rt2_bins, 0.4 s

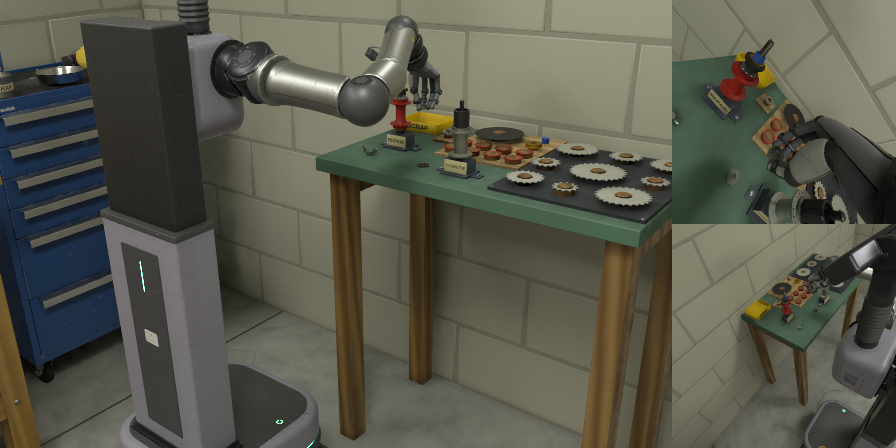R 421 -328 1003, 0 0 -100, 100 -2 0, 13, tips 12 28 103, 21 54 106, 4 53 105, -10 48 102. Base. Camera -960 -1235 1390, 70 60 -38, 64 -77 -3

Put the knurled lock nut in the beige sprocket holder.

0 125 121 63 128 128 128 255 129 128 128 128 128 128 128 128 128 128 128 128 128 128 128
